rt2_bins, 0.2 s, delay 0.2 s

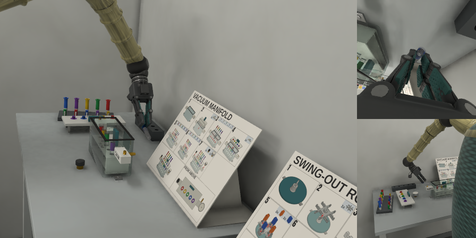R 839 -133 101, -8 -59 -80, 99 -14 0, 14. Camera 124 -1520 576, 51 82 -28, 86 -50 10

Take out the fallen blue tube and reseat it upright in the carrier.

0 140 140 133 170 121 126 255
